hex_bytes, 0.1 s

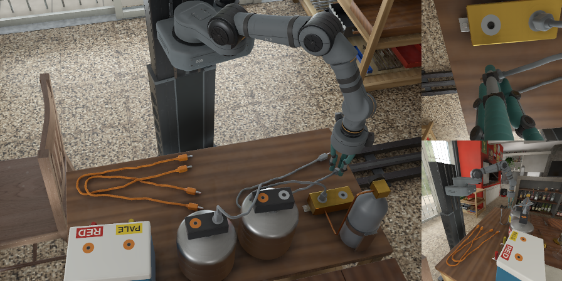R 433 1176 850, 4 100 2, -63 4 -77, 21. Base. Camera 1265, 1 77 63, 100 -1 0

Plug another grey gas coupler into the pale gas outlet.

82B82D7BA72780979BFFD800800800
